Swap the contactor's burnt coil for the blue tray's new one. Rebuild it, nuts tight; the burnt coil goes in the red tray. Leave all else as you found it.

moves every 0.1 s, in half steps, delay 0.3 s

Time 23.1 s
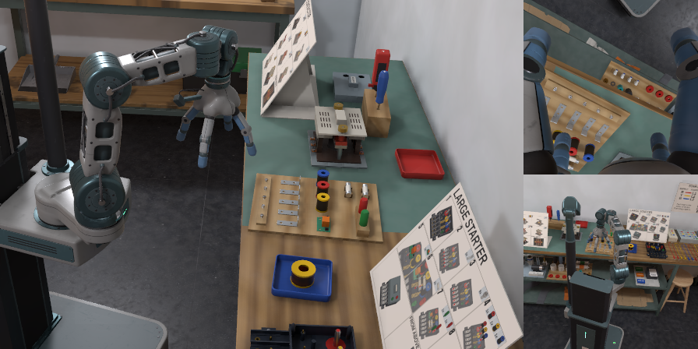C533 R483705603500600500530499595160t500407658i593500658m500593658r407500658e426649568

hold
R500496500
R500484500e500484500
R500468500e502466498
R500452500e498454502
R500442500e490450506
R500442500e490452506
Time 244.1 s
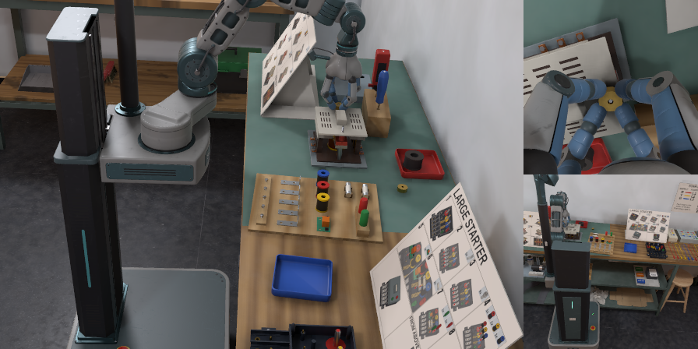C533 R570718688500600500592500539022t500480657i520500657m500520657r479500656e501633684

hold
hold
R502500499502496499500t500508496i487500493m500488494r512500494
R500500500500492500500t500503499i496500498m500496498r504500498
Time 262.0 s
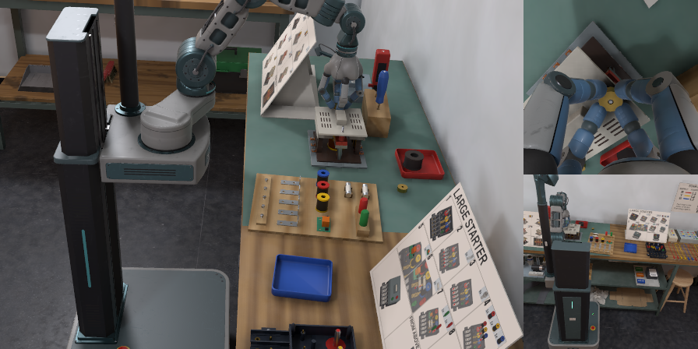C533 R570718688500600500600500504021t500480657i519500657m500520656r480500657e500633685

R500500500500488500500t500497500i503500500m500503500r497500500
R501500497500470500500
R501500497500450500500m500501500r498500500
R500500500500422500500
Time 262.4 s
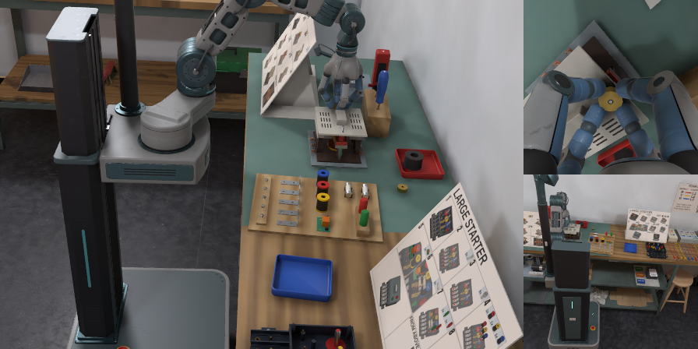C533 R570718688500600500600500507025t500478657i521500657m500522657r478500657e500633685

R500500500500398500500r497500501
R500500500503388501500
R500500500503386501500r499500500e501500497
R500500500500386500500t500499500i501500500
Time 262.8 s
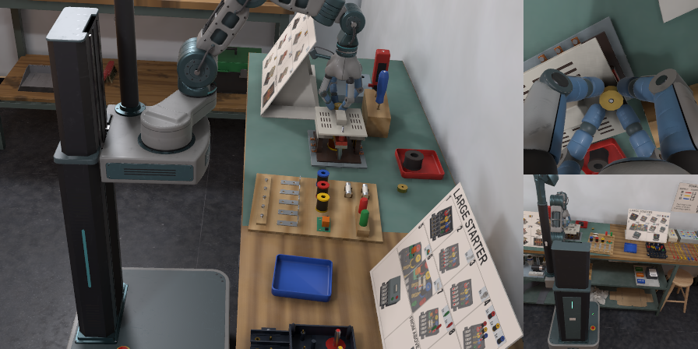C533 R570718688500600500591500541028t500476657i524500657m500524657r477500657e501633684

R498500501499386498500m500501500
R499500498500386500500
R501500497502386499500
R502502499502388499500t500497501
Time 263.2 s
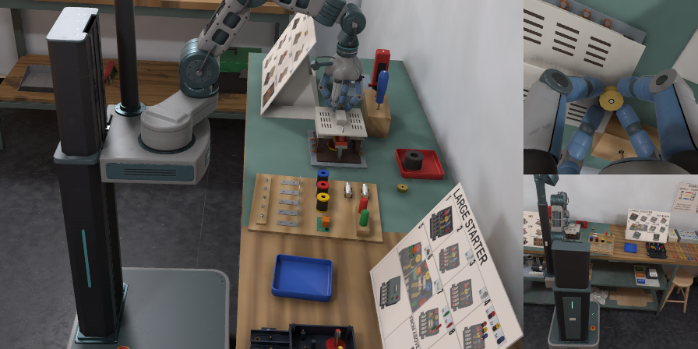C533 R570718688500600501532500595028t500477657i524500657m500524657r475500657e501632684

R500500500500390500500
R500500500500402500500t500499500e500500500
R500500500500420500500
R498500501500454500500i501500500
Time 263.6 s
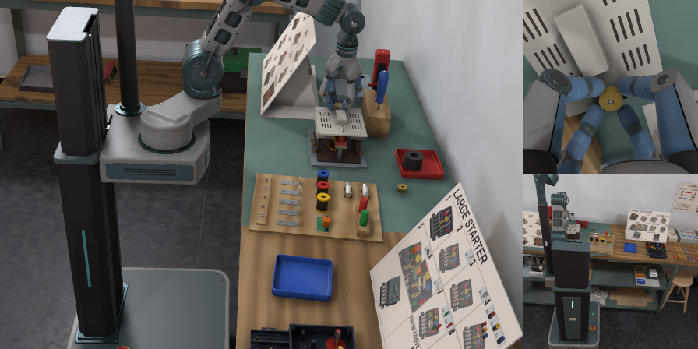C533 R570718687500600501452500588030t500476657i525500657m500525657r475500657e501631682

R500500500500484500500
hold
hold
Rt500504500i495500500m500497500r504500500
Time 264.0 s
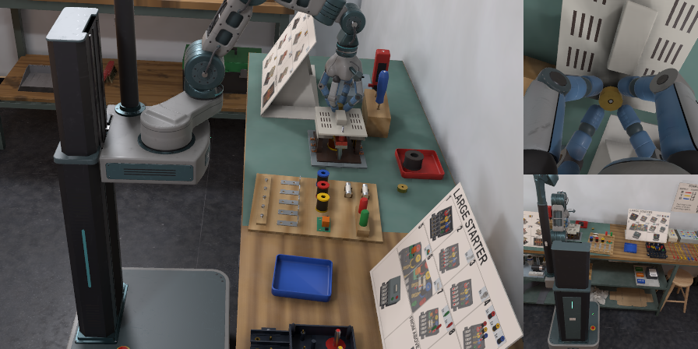C533 R570718688500600500412500548031t500475657i525500657m500525657r475500657e502631682

hold
Rt500504500m500497500r504500500
Rt500504500i495500500m500497501r504500500
Rt500499500i500500499m500496501r499500500
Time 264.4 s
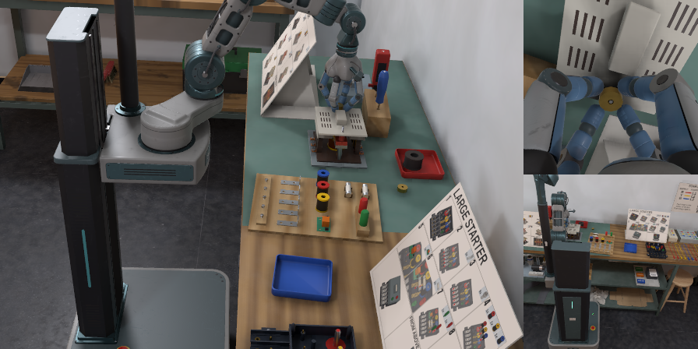C533 R570718688500600500412500547028t500477657i523500657m500523657r477500657e502631682

Rt500502499i496500498m500497499r504500498
R500500500t500507497i489500495m500491495r511500495
Rt500512495i483500492m500485492r517500492
R500500500500516500500t500512494i482500491m500484491r518500491
R500498500500544500500
R500498500500574500500t500510495
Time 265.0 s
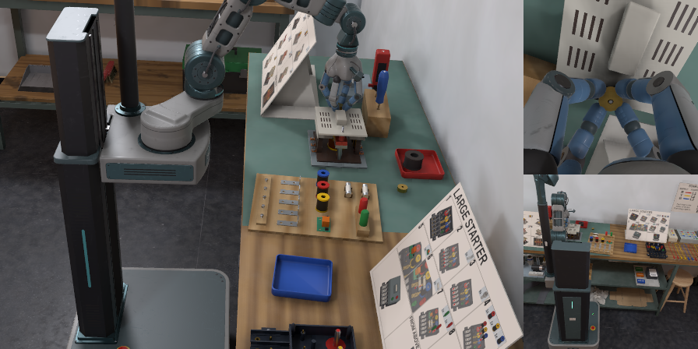C533 R570718688500600500412500547022t500480657i520500657m500521657r479500657e502631682

R500498500500598500500
R500498500500610500500
R500498500498614501500
R500498500498614501500e498508508
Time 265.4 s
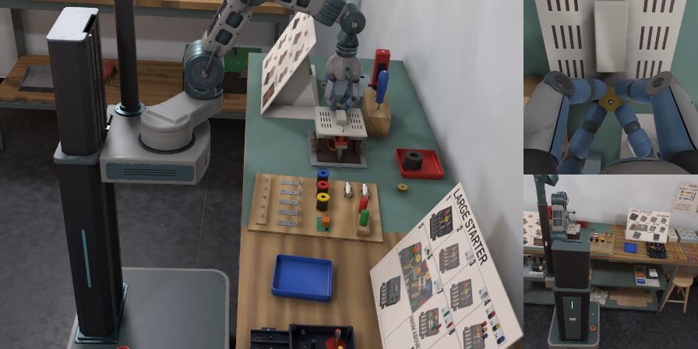C533 R570718688500600500436500577021t500480657i520500657m500520657r480500657e501631682

R500498500500616500500
R500498500500616500500
R500498500498616501500
R500498500498616501500
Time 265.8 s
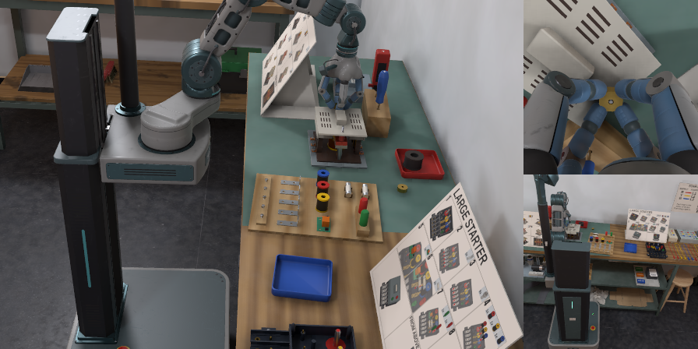C533 R570718688500600500512500599020t500480657i520500657m500520656r480500657e501632683

R500498500500616500500
R500498500500608500500
R500498500500594500500e496508505
R500498500500566500500
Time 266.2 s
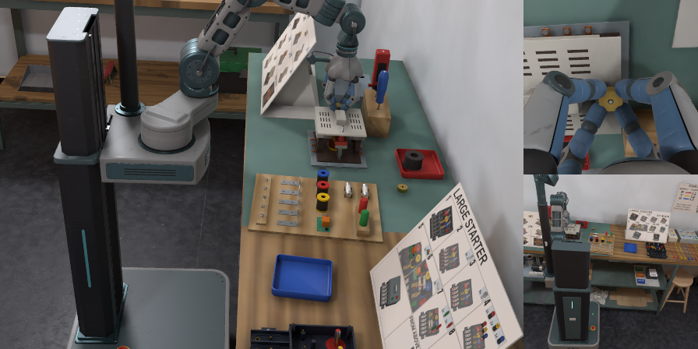C533 R570718688500600500581500558021t500480657i520500657m500520656r480500657e501632684

R500498500500534500500
hold
hold
hold
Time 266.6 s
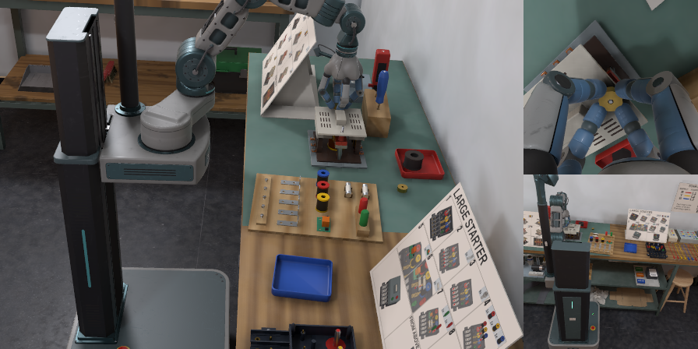C533 R570718688500600500600500506021t500480657i520500657m500520656r480500657e501634685

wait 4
R500496500t500505498i491500496m500492496r509500496
Rt500499500i499500500m500499500r499500500
Rt500498500i502500500m500502500r498500500
Rt500497500i503500500m500503500r497500500
hold
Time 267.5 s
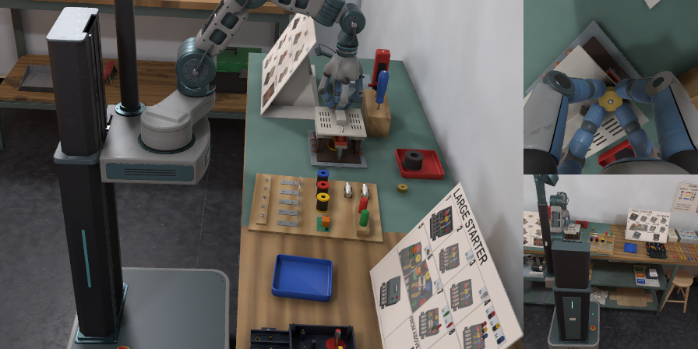C533 R570718688500600500600500505023t500479657i521500657m500521657r479500657e501633685

hold
hold
Rr498500500
R499492498
R499476498
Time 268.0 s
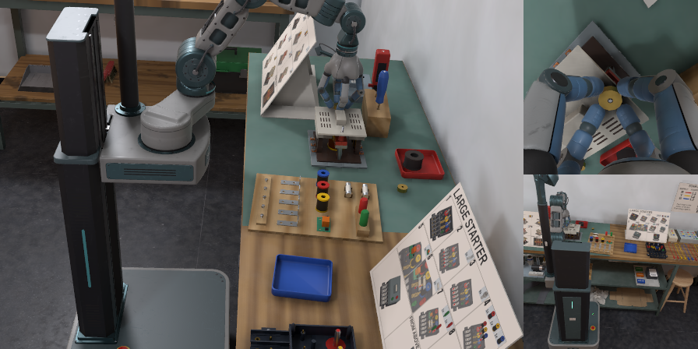C533 R570718688500600500600500503029t500476657i524500658m500524657r477500657e500633685

R508456487500494500500i501500500
R523444466500484500500t500499500i502500500m500501500
R539454435500472500500r499500500
R556476407500462500500t500499500m500502500
R566498390500456500500m500501501
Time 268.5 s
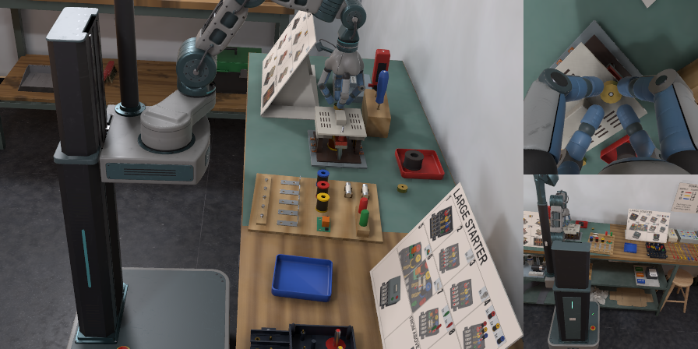C533 R570713687500600500600500505029t500476657i524500658m500524657r475500657e500632684

R570512385501452502500
R568516387502450499500
R568518387502448499500e571538433
R568518387501448497500
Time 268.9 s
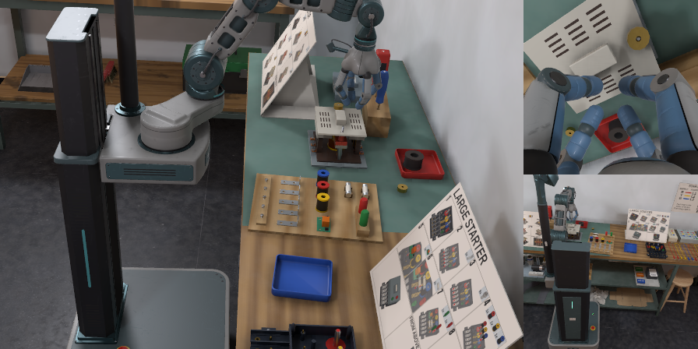C533 R581707669500600500595500530032t500474657i526500658m500525657r474500657e509634675

R567522388499448498500
R564534392499450498500
R560554399501452497500
R549574419501458497500
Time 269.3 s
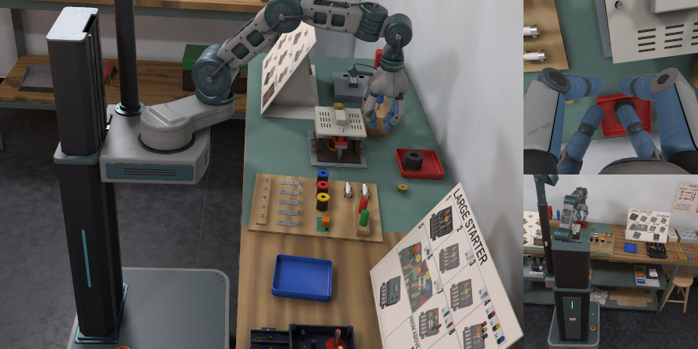C533 R595710645499600501578500563032t500474657i526500658m500526658r474500657e525642661

R534586446501466497500
R518580473499474498500
R508562490499484498500
R502538499499492498500e503516505
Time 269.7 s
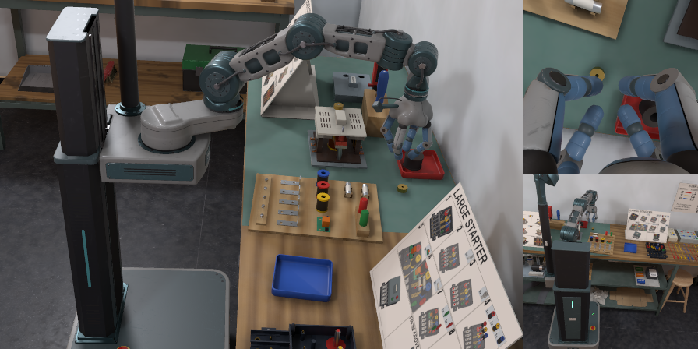C533 R607721624499600501552500586032t500474657i526500658m500526658r474500657e539652645

hold
hold
hold
hold
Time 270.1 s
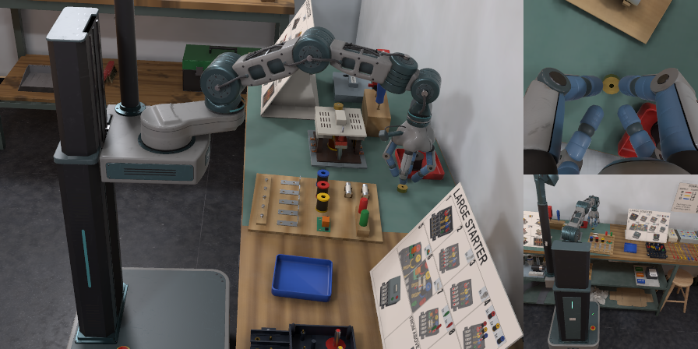C533 R610734620499600501540500592032t500474657i526500658m500526658r474500657e542658642

hold
hold
R500502500
hold
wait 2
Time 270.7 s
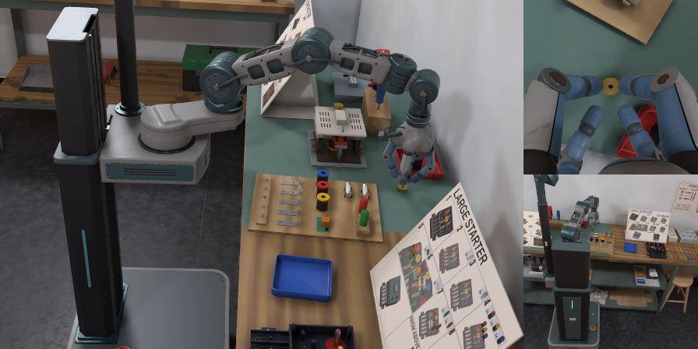C533 R610734621500600500540500592032t500474657i526500658m500526658r474500657e542659643

R500514500
R501526502
R501534502
R500534500
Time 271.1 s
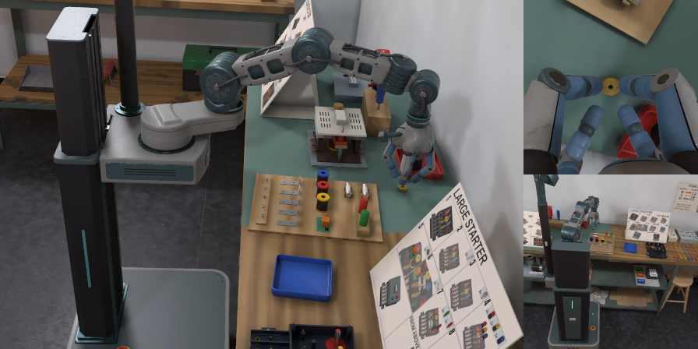C533 R610735621500600500540500592032t500474657i526500658m500526658r474500657e542659643

R499528498
R500518500
R500508500
hold
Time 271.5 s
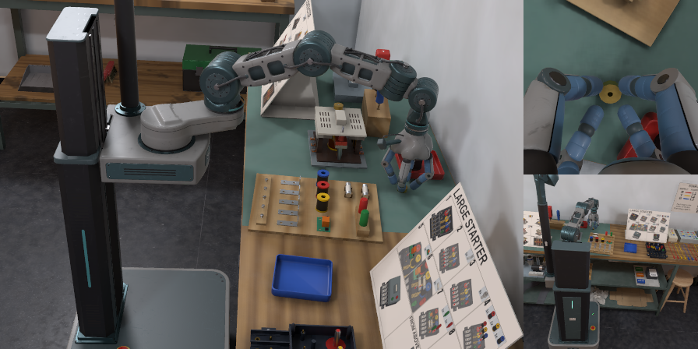C533 R610741621500600500540500592032t500474657i526500658m500526658r474500657e543661643

hold
hold
R500500500t500504500i495500500m500494500r504500500
hold
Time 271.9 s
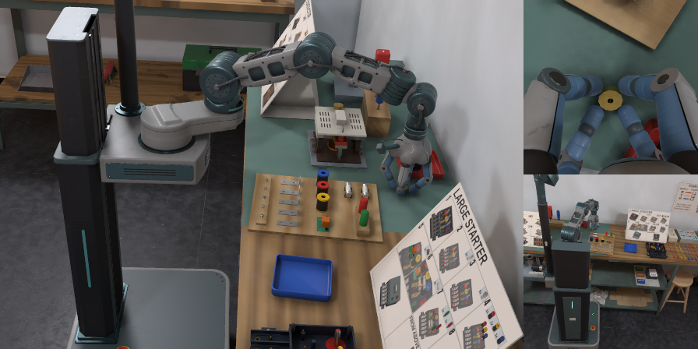C533 R610744621500600500540500592032t500474657i526500658m500526658r474500657e543662643

Rt500505501i495500500m500494500
Rt500505500i494500499m500494499r504500500
Rt500499500i499500500m500499500r504500501
Rt500499499r504500500
Rt500506498i493500497m500492497r504500498
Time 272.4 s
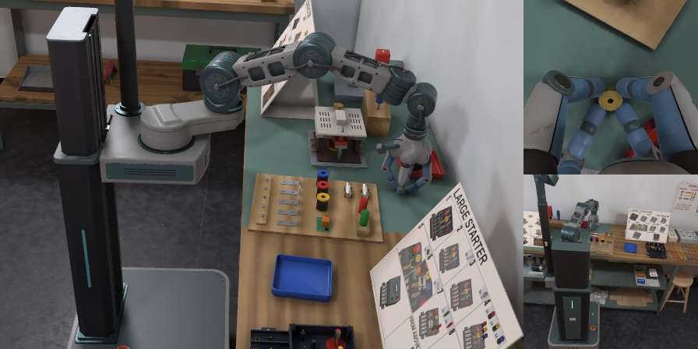C533 R610744621500600500540500592023t500478658i522500658m500521658r478500657e543662643

Rt500511496i487500494m500487494r509500495
Ri487500494m500487494r510500495
Rm500487494r510500495
R500496500
R500486500
R500472500500498500500
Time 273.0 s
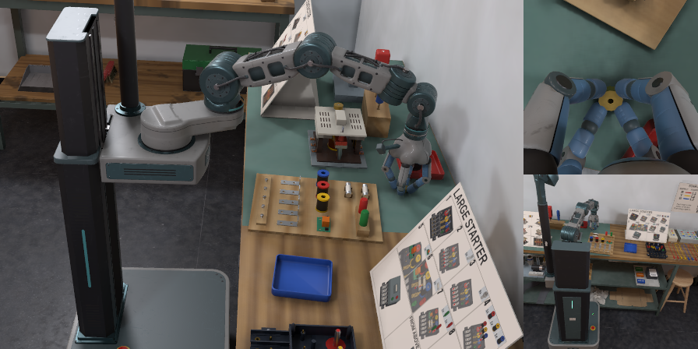C533 R610744621500600500540500592021t500480658i520500658m500520658r480500657e543662643

R500456500
R498440501500492500500
R495424503500480500500
R486410512500464500500e481464511
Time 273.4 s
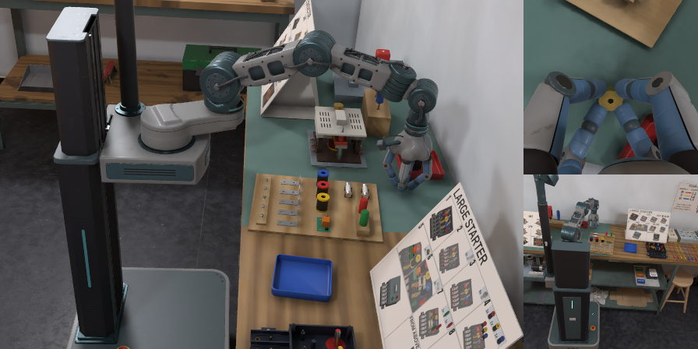C533 R610740621500600500539500592021t500480658i520500658m500520658r480500657e543661643

R472398523501450502500t500509496m500486493e469454518
R455400540501440502500t500510495i486501493m500485492r511501494e452442532
R435414554500434500500t500511495i484501493m500483492r513501494e434430549
R418436567500430500500t500512495i484501492m500483491r513501493e417430563
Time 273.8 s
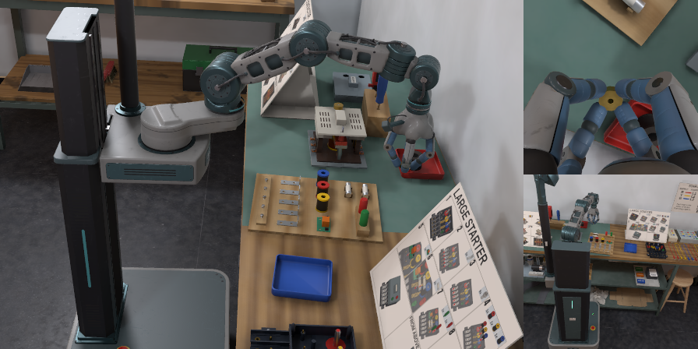C533 R608723622500600500521500598021t500480658i520500658m500520658r480500657e540654644

R408458579501428502500r513501494
R405474581501430502500r513501494
R404484579501434502500r513501494
R410498575501442502500
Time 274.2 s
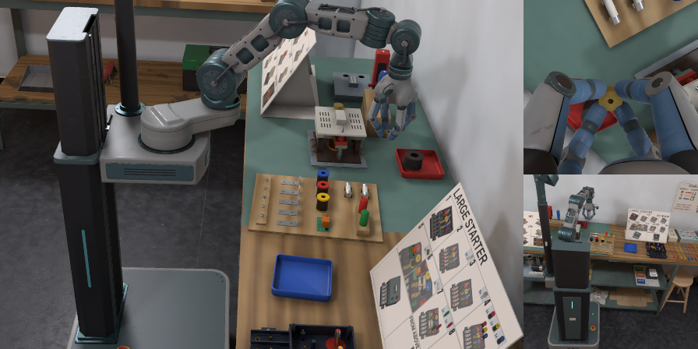C533 R594707634501600500473500596020t500480658i520500658m500519658r480500657e526640653

R426518562499452503500
R449532542499466503500
R474536522501480502500
R490528507500490500500
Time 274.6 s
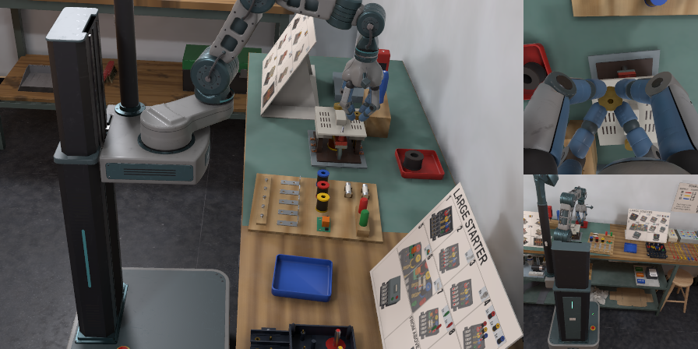C533 R575705651501600501434500575020t500480658i520500658m500519658r480500657e507630666

R498516501t500511495i486501493m499485493r511501495
Rt500509496i489501495m499488494r508501496
Ri489501495m499488494r508501496
Ri489501495m499487494r508501496
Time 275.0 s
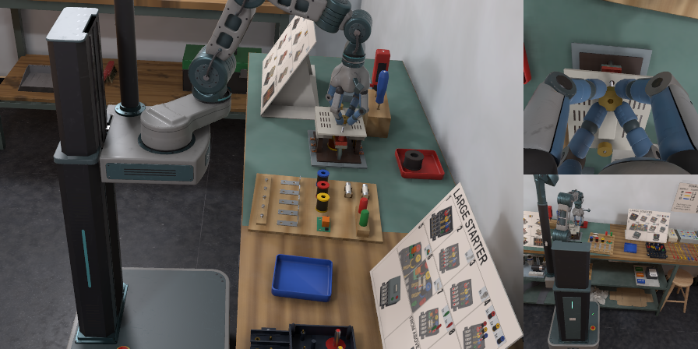C533 R570711655500600500424500565020t500480658i520500658m500519658r480500657e501628669

R500500500501498502500i489501495m499487494r508501496
R500504500501484502500i489501495m499487494r508501496
R501508497500470500500i489501495m499487494r508501496
R501510497500470500500i488502494m499486493r509502496
R499510498500476500500t500511495i486502493m499485492r510502495
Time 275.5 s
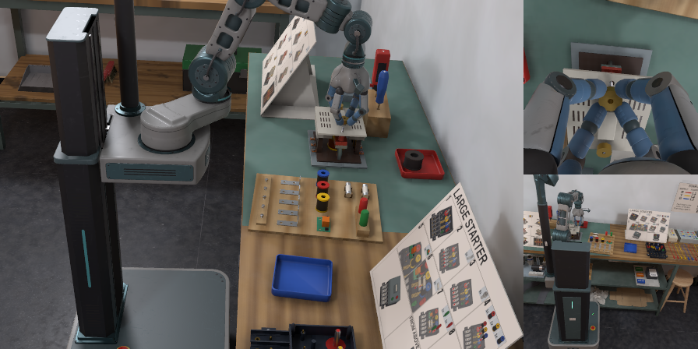C533 R570712655500600501423499564021t500480658i520500658m500520658r480500657e501628669

R500512500500486500500i485502493m499483492r512502495
R500512500t500512494i484502492m498483491r513502494
Rt500511495i487502494m498485493r510502496
R500502500t500509496i489502495m499488494r508502497
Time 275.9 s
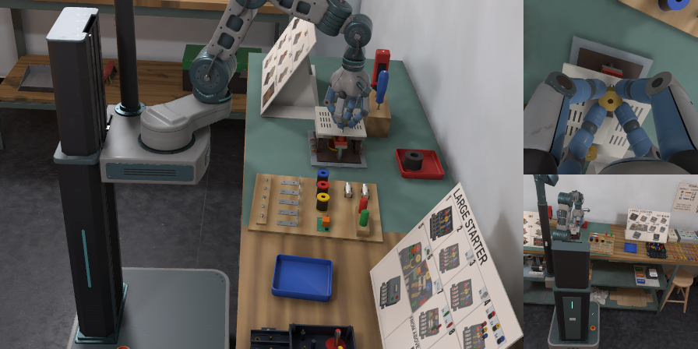C533 R570714654499600500412499547020t500480658i520500657m500519658r480500657e502628669

Ri489502495m498487494r508502496
Ri489502495m498486494r508502496
Ri489502495m498486494r508502496
R500502500i489502495m498486494r508502497
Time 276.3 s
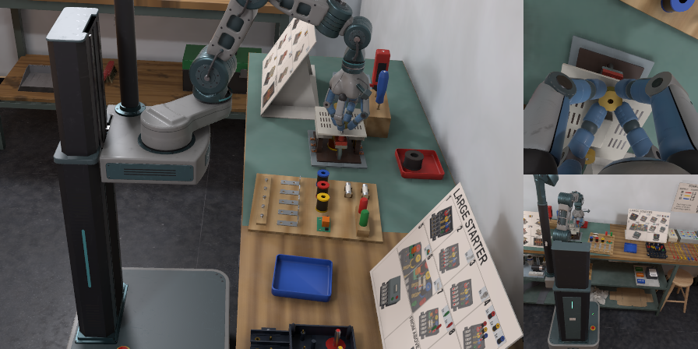C533 R570715654499600500411499546021t500480658i520500658m500520658r480500657e503628669

R500506500i489502495m498486493r508502496
R500510500i489502495m498486493r508502496
R500510500i489502495m498486493r508502496
R500508500500516500500i489502495m498486493r508502496
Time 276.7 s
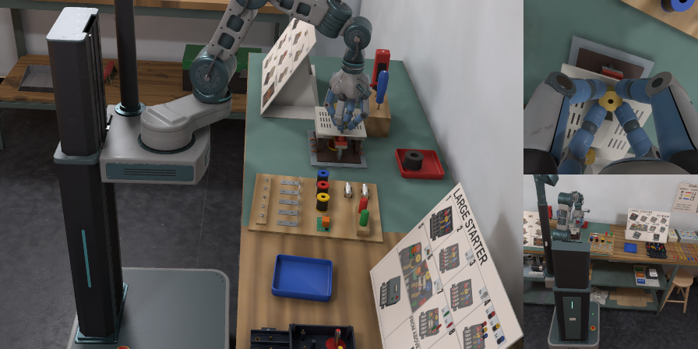C533 R570716655499600500411499547021t500480658i520500658m500520658r480500657e503628669

R500504500500548500500i489502495m498486493r508502497
R502502499500578500500t500510495i488502494m498484492r510502496e497506507
R502502499498602501500t500511494i486502493m498483491r511502495
R500502500498616501500t500512494i484502492m498482491r512502494
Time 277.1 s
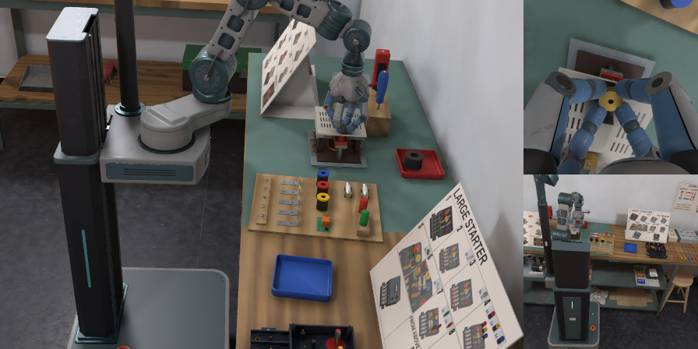C533 R569717655499600500416499554020t500480657i520500658m500520658r480500657e503629669

R500502500498620501500i485502492m498483491r512502494
R500502500498620501500i485502493m498483492r512502495
R500502500498618501500i485502493m498483492r512502495
R500502500500618500500i485503493m498483492r512503495
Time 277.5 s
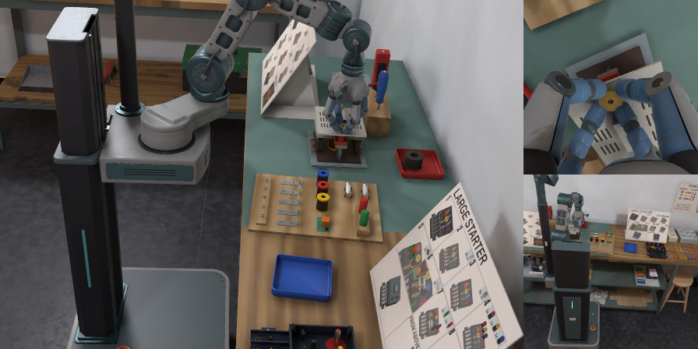C533 R570717655500600500475499597020t500480657i520500657m500519658r480500657e503630670

R500502500500620500500i485503493m498483491r512503494
R501502502498620501500i485503493m498482491r512503494e500508507
R501502502498618501500i485503493m498482491r512503494
R501502502498618501500i485503493m498483492r512503495
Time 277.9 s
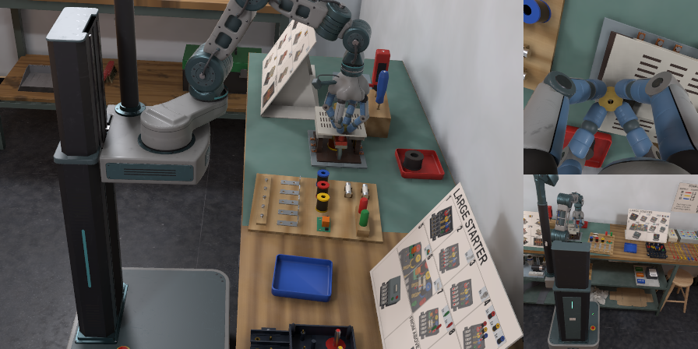C533 R570717655500600501557500582020t500480657i520500657m500519658r480500657e503630670

R501502502500618500500i485503493m498483491r512503494
R501502502500620500500i485503493m498483491r512503494
R501502502500620500500i485503493m498483491r512503494
R501502502498618501500i486503493m497483491r512503494
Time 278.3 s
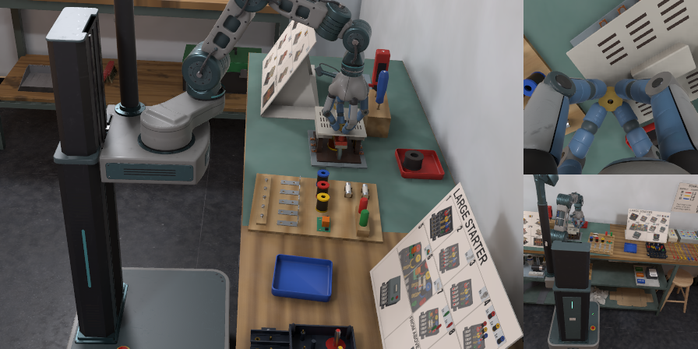C533 R570718655500600500600500510020t500480657i520500657m500519658r480500657e503631671

R501500502498618501500i486503493m497483491r512503494
R503502501500618500500i486503493m497483491r512503494e499508503
R503502501500618500500i486503493m497482491r513503494
R501500502500618500500i486503493m497483491r513503494
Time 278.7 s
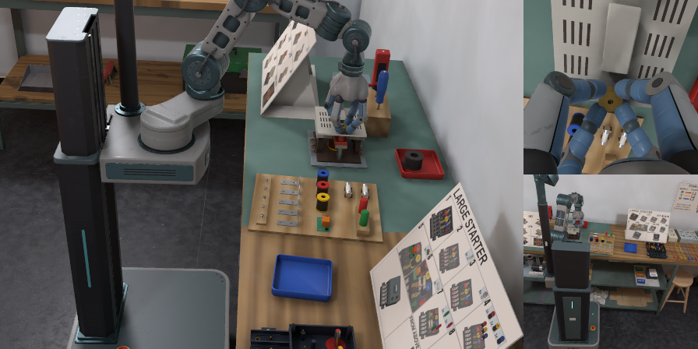C533 R570718654500600500572500430020t500480657i520500657m500519658r480500657e503631671

R503502501500620500500i486503493m497482491r513503494
R503502501498620501500i486503493m497482491r513503494
R503500501498618501500i486503493m497482491r513503494
R503502501500618500500i486503493m497482491r513503494
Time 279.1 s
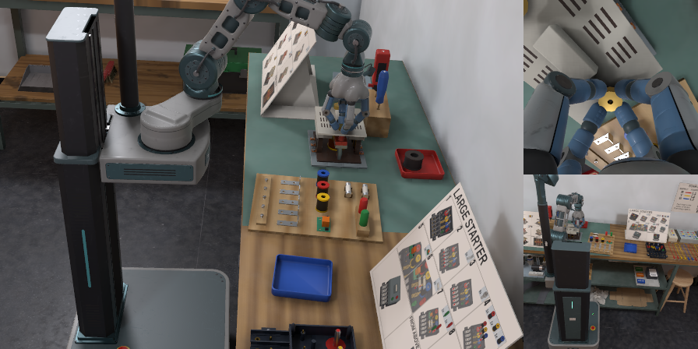C533 R570718654499600501494500400020t500480657i519500657m500519658r480500657e503632672

R501502502499618498500i486503494m497482491r513503494e496510505
R503500501497610499500i486503494m497482491r513503494
R503500501498594501500t499511495i486503494m497482491r513503494
R503502501500566500500t499511495i486503493m497482491r513503494
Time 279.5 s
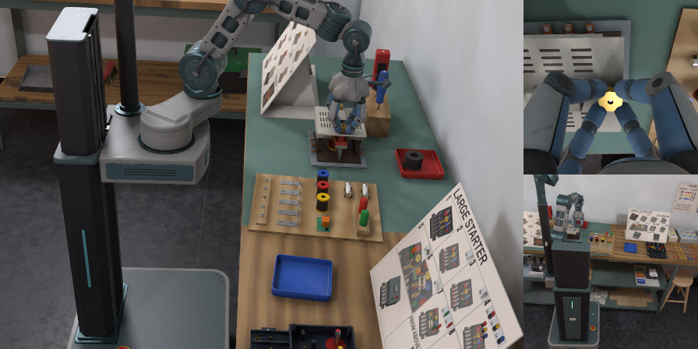C533 R570718654499600501420500440020t500480657i520500657m500520658r480500657e503632672

R502502499500532500500t499511495i486503493m497482491r513503494
Rt499511495i486503493m497482491r513503494
Rt499511495i486503493m497482491r513503494
Rt499511495i486503493m497482491r513503494
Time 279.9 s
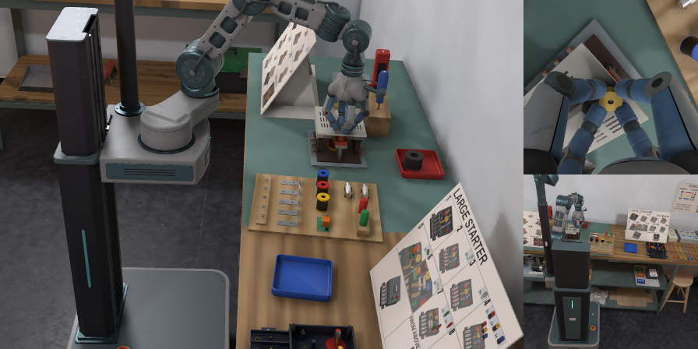C533 R569718654500600500400500495020t500480657i520500657m500520658r480500657e503634672

Rt500509497i490503496m498486494r510503496
R503502501500496500500t500503499i496501499m499495498r503501499
R503502501500492500500t500499500i501500500m500501500r499500500
R502502499500490500500t500497500i503500500m500503500r497500500
R502502499500488500500t500496499i504500499m500504499r496500499
R500502500502470499500t500497500r497500500
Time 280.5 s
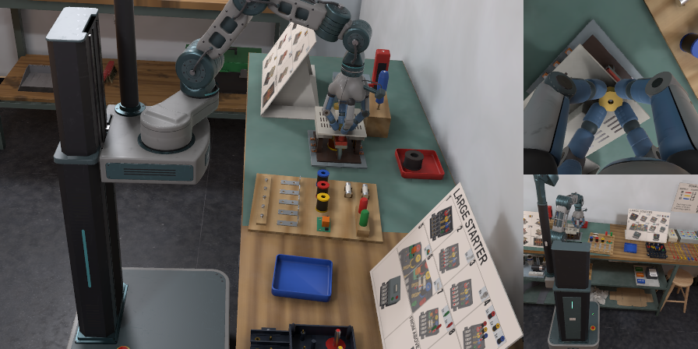C533 R570718654499600500400499496021t500480657i520500658m500520658r480500657e503634672

R500500500502446499500r497500500
R500500500500416500500r497500501
R500500500500394500500r497500501
R500498500502384499500m500501500r500500501
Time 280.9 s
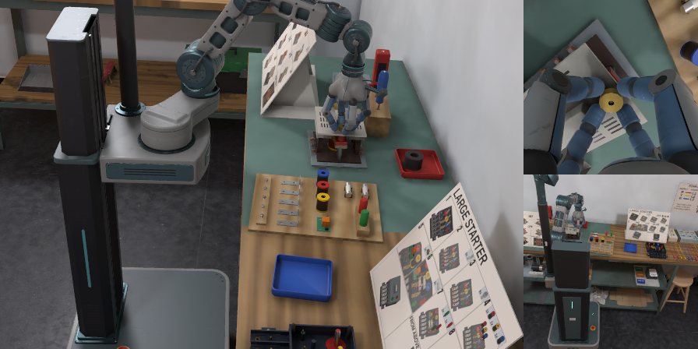C533 R570718654500600500401500483029t500476657i524500657m500524658r477500656e503634672

R500498500502382499500t500499500
R500500500502382499500r501500500
R500500500502380499500r499500500e498504501
R498500501502380499500
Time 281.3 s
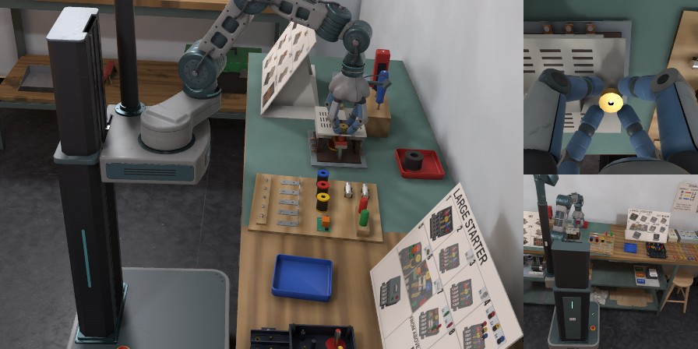C533 R570718655499600500436500423030t500476657i525500657m500525657r475500657e503633672

R499500503500380500500
R500502500500382500500t500497501
R500500500500382500500
R500498500502382499500t500499500
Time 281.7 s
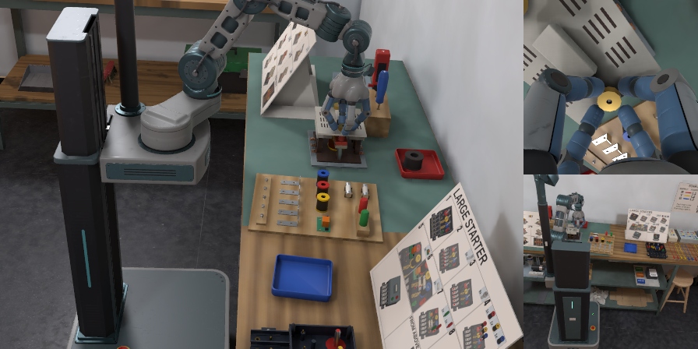C533 R570717654500600501517501401030t500477657i525500657m500526657r475500657e503633672

R500498500502382499500t500501500i501500500
R499500498500382500500t500501500
R500500500500380500500i502500501
R501502502500380500500e503502501
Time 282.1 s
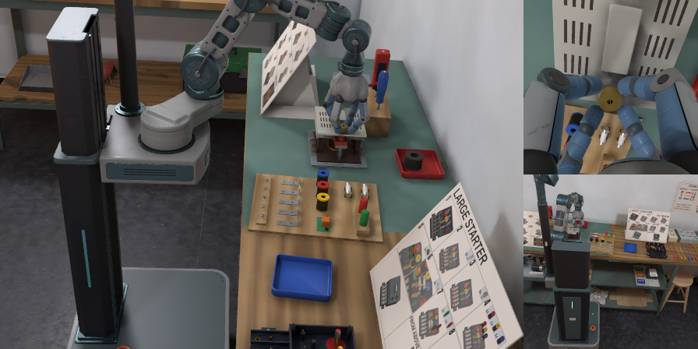C533 R570717655500600500586500449033t500474657i525500657m500526657r474500657e503631671

R501502502500382500500
R498500501500382500500i502500501
R499498498500382500500i501500500
R502498499502380499500
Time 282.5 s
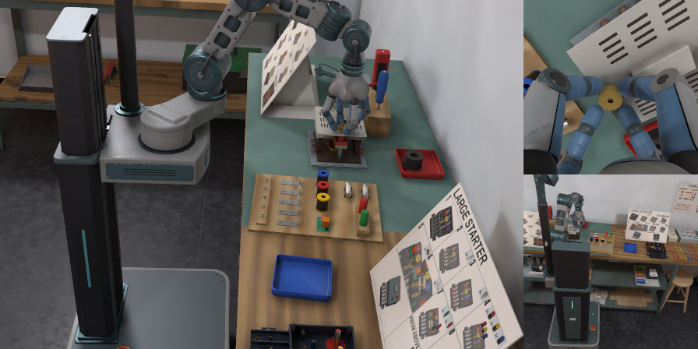C533 R570718654500600500595500532032t500475657i524500657m500526657r474500657e503631671

R500498500502380499500
R498500501500382500500i499500500e501500502
R498502501500382500500
R499500503500380500500m500502501
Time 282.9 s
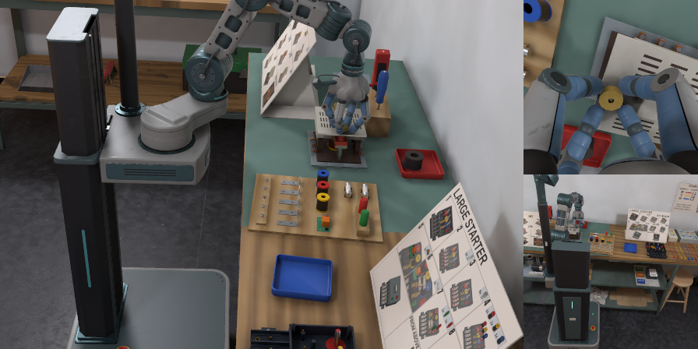C533 R570717654500600500537500593031t500475657i526500657m500525657r474500657e503630670

R502500499502384499500
R502500499502398499500
R500498500500418500500
R498500501500452500500
